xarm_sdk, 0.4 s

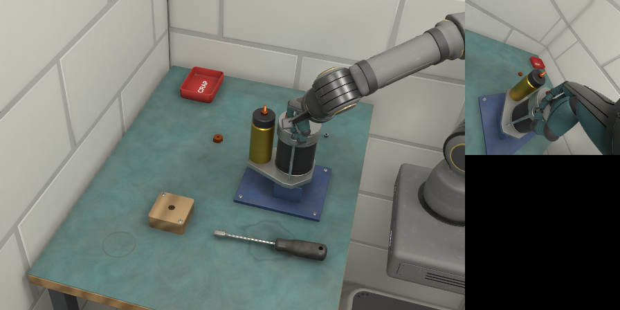R 407 89 189, 0 -5 -100, 50 -86 4, 1, tips 16 27 90, 17 45 91, 6 37 53. Base. Camera 320 977 901, 18 -73 -66, -96 -27 4
arm.set_servo_cartesian([407.4, 89.4, 189.2, 177.7, 1.6, 30.0])
arm.set_gripper_position(16)
arm.move_thumb(16.1, 27.2, 90.4)
arm.move_index(16.8, 45.3, 91.3)
arm.move_middle(5.5, 37.3, 52.7)
base.move(0.0, 0.0, 0.0)

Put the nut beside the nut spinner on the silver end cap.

arm.set_servo_cartesian([407.4, 89.1, 187.9, 177.7, 1.7, 29.9])
arm.set_gripper_position(115)
arm.move_thumb(15.9, 19.5, 91.3)
arm.move_index(16.8, 54.0, 91.3)
arm.move_middle(5.5, 37.3, 53.7)
base.move(-0.1, 0.2, 0.0)
